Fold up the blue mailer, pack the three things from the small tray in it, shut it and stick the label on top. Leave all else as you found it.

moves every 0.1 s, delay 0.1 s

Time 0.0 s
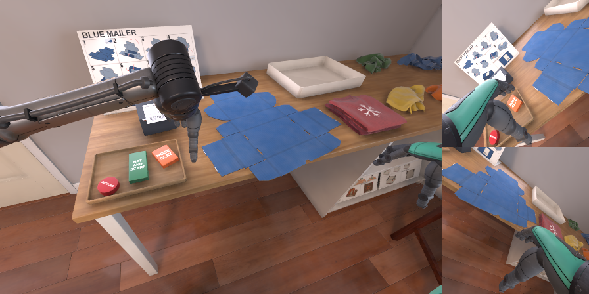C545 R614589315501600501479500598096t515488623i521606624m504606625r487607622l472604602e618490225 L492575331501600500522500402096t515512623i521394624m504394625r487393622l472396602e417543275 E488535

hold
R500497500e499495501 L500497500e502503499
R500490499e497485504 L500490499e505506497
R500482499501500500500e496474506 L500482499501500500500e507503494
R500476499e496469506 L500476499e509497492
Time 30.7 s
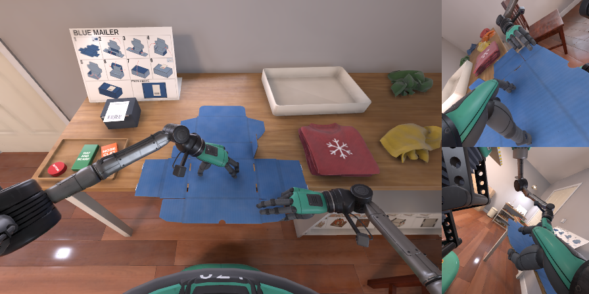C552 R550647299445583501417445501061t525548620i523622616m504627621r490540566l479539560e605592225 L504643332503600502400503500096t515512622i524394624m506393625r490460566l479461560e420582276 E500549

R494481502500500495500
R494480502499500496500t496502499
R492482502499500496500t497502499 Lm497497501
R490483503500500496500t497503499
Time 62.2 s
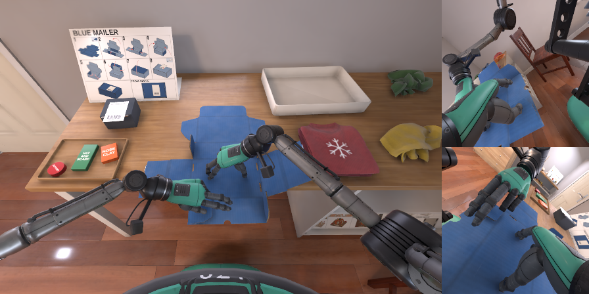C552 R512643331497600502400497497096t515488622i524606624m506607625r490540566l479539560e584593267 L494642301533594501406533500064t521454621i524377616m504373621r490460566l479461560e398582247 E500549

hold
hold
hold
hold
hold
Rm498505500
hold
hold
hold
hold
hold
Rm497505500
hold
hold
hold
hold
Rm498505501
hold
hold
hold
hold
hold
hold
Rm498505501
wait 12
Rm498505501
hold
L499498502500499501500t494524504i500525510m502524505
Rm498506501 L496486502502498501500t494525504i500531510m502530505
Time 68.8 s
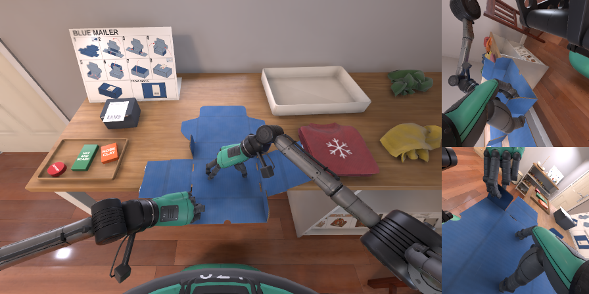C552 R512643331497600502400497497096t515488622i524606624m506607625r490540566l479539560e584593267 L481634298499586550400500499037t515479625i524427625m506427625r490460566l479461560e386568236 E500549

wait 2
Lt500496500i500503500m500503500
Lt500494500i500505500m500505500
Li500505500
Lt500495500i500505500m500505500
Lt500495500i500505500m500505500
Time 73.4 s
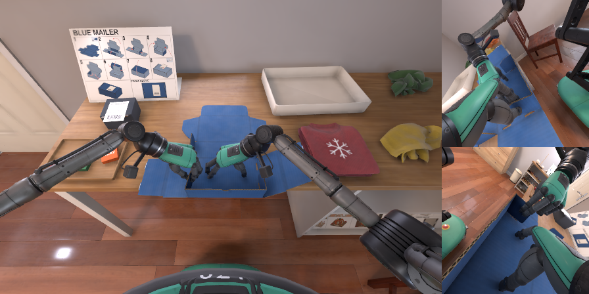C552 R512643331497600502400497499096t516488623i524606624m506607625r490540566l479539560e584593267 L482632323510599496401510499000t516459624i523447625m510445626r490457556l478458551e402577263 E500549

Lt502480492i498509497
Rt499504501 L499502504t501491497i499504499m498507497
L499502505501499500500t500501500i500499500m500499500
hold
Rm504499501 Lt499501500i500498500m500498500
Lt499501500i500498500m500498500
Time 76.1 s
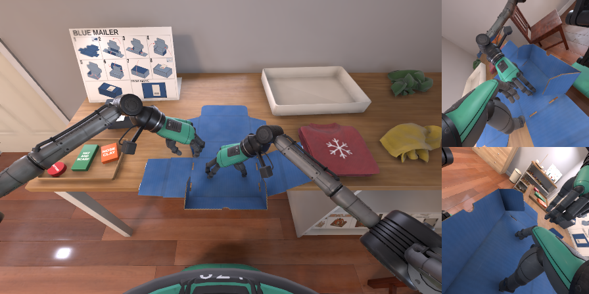C552 R512643331497600502400497499096t515488622i524606624m506607625r490540566l479539560e584593266 L480620344504599511400504502037t515479624i523427625m506427625r490459566l479461560e407574273 E500549

L499505554500500503500
L499511545501500503500
L499518530
L500523516
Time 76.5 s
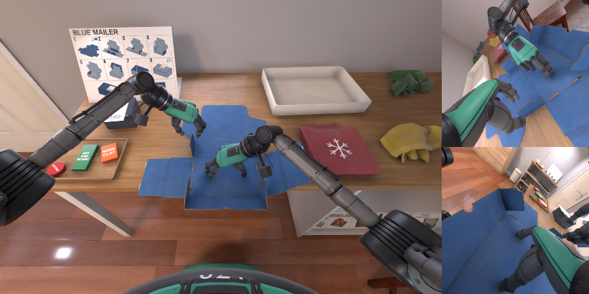C552 R512643331498600502400498499096t515488622i524606624m506607625r490540566l479539560e584593266 L480624362501599511400500502037t515479624i523427625m506427625r490459566l479461560e421572285 E500549

L499527507
Rm504494503 L499527505
L500519504
hold
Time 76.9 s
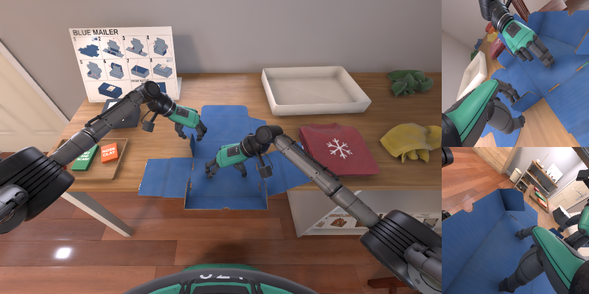C552 R512643331497600502400497499096t515488622i524606624m506607625r490540566l479539560e584593266 L480634364500599511400500502037t515479624i523427625m506427625r490459566l479461560e426574286 E500549

hold
Rt497506501
hold
hold
Rm504494502
Rt496506501
hold
Rm504493502
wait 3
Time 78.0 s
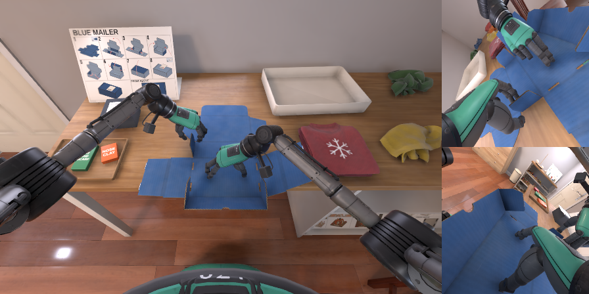C552 R512643331497600502400497499096t515488622i524606624m506607625r490540566l479539560e584593266 L480634364500599511400500502037t515479624i523427625m506427625r490459566l479461560e426574286 E500549

Lt500498500i500502500m500502500
L501502501t500496500i500505500m500504500
Lt500496500m500504500
L500501501t500496500i500505500m500504500
Lt500496500i500505500m500504500
Li500505500m500504500
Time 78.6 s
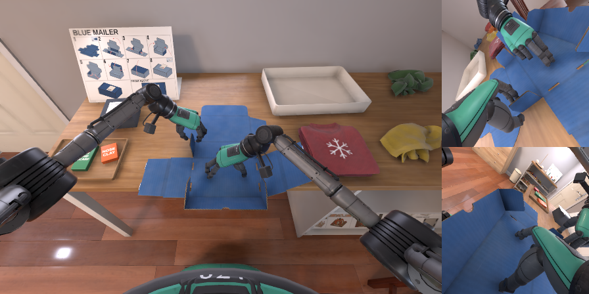C552 R512643331497600502400497499096t515488622i524606624m506607625r490540566l479539560e584593266 L480634364500599511400500502027t515475624i523433625m506432625r490459566l479461560e426574286 E500549

L500501502t500497500i500505500m500504500
Lt500496500i500505500m500504500
Li500505500m500504500
Rm504493503 Lt500496500i500505500m500504500
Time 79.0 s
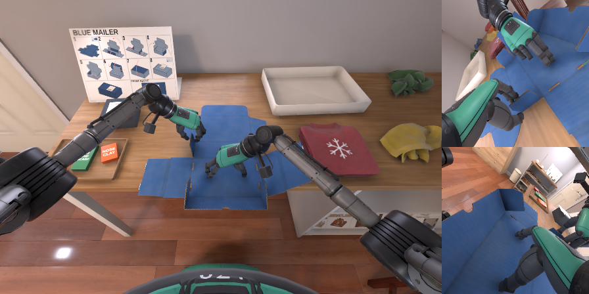C552 R512643331497600502400497499096t515488622i524606624m506607625r490540566l479539560e584593266 L480634364500599511400500502018t515471624i523439626m506437625r490459566l479461560e427574286 E500549

Lt500496500i500506500m500504500
Lt499496500i500506500m500504500
Lt499496500i500506500m500504500
Lt500496500i500505499m500505500
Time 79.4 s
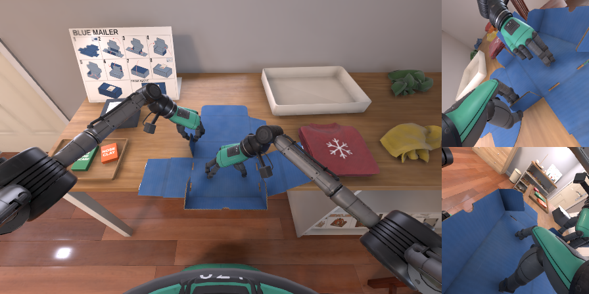C552 R512643331497600502400497499096t515488622i524606624m506607626r490540566l479539560e584593266 L480634365500599511400500502008t515466624i523446626m506442625r490459566l479461560e427574286 E500549

Lt500496500m500505500
Rm504492502 Lt500501500m500505500
Lt500497499m500501499
Lt501487496i498507498m500504498r500500498l500500498
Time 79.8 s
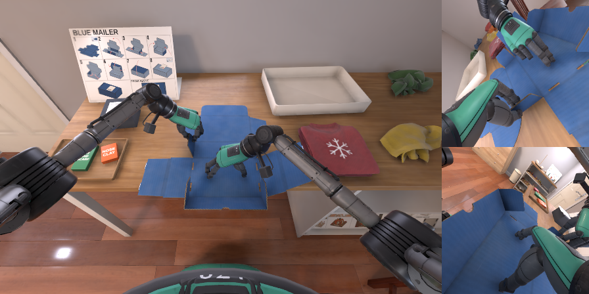C552 R512643331497600502400497499096t515488622i524606624m506607625r490540566l479539560e584593266 L480634365500599511400500502002t515465625i524448625m506448625r490459566l479461560e427574286 E500549

Lt503477491i497511495m499507495r500500497
Lt503475489i496513494m499509494l501500497
Lt503477490i496514494m499509495r500500497l501500497
Rt496506501 L500499499502500500500i497515494r500500497
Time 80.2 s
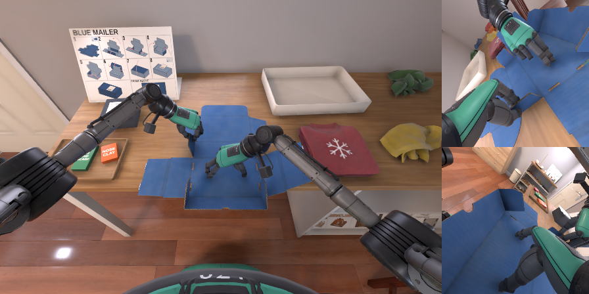C552 R512643331497600502400497499096t515487622i524606624m506607625r490540566l479539560e584593266 L480634364500599511400500502000t515461623i522448625m505448624r490459563l479461557e427574286 E500549

L501496496505500499500l500500498e484502491
L501494492508500498500m500509495r500500497l500500498
L501493487510500497500
Rt495506501m503492502 L501492483513500497500t502476490i493513494m500507496r500500497l500499498
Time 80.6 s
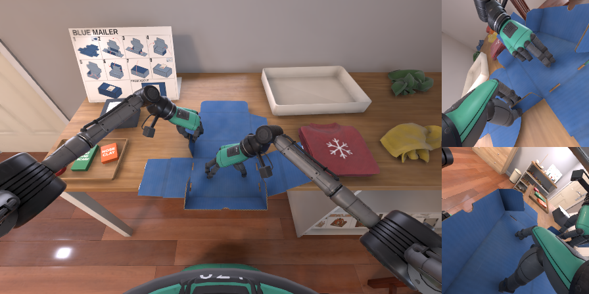C552 R512643331497600502400497499096t515487622i524606624m507607625r490540566l479539560e584593266 L481632362502598521400502501000t516462624i527450625m505450623r490460560l479460555e418576280 E500549

L502493481514500497500
Rm501492502 L503494480514500496500i492513494r500499498l500499498
Rm500492502 L503496478513500496500
L503499477513500496500
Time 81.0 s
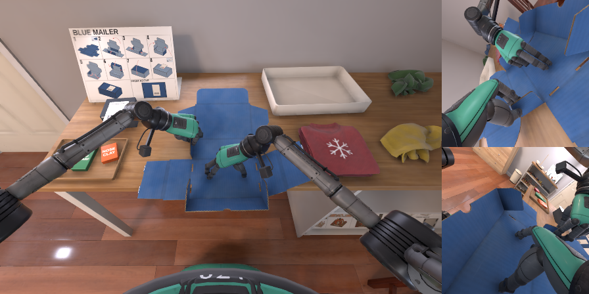C552 R512643330497600502400497499096t515487622i524606624m509606625r490540566l479539560e584593266 L481629356506591541400507501000t514462624i525449626m506449623r491459558l479459552e407578268 E500549

Rm500492502 L503502477513500496500t505477490i497515493r499499499l500499499
Rm499492503 L502505478513499496500
L502508478512499497500
L501512479511499497500t507475490r500499499
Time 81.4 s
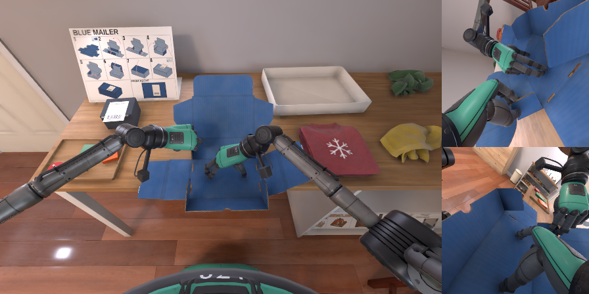C552 R512643331497600502400497498096t515487622i524606624m508606625r490540566l479539560e584593266 L482628348510579560401512501000t512462624i527451625m506449623r490458557l478458551e400579256 E500549

Rm499492503 L501514480511499497500
L501517481510499497500t509475490r500499499
L501518483509500498500
L501518488505500498500t511475490i492514493
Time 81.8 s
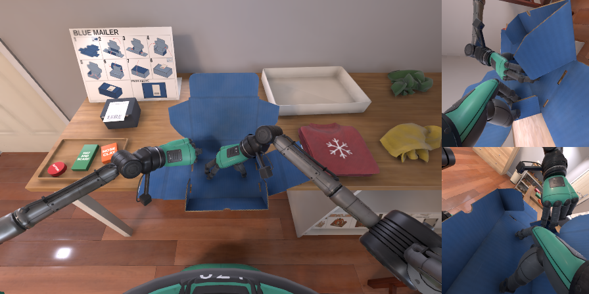C552 R512643331497600502400497498096t514487622i524606624m507607625r490540566l479539560e584593267 L482630342512566574401516501000t510462623i527451625m506449623r490457556l478458551e397580247 E500549

Rt497506502 L500516492502500499500
Rt498506502 L500514496t513475489i492515492
Rt498506501
Rt498505501
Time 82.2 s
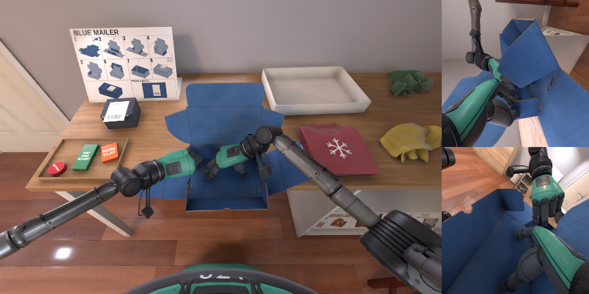C552 R512643331497600502400497498096t514487622i524606624m506606625r490540566l479539560e584593267 L482632339513561578402518502000t511461623i525450625m506449623r490457556l478458551e397581245 E500549

hold
Rt499505501 Lt514477490m500509496
hold
hold
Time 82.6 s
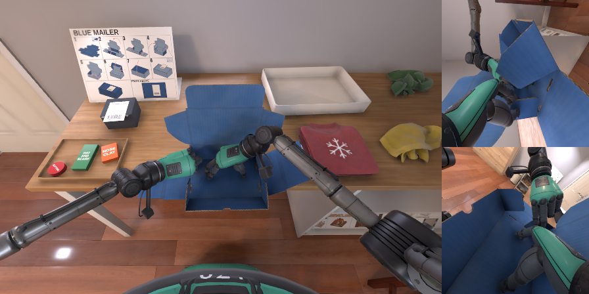C552 R512643331497600502400497498096t514487622i524606624m506606625r490540566l479539560e584593267 L482632338513561578402518502000t511461623i524449625m507448624r490457556l478458551e397581245 E500549

hold
hold
Rt499505501 L500507502t515477490i495518491m498510495
hold
hold
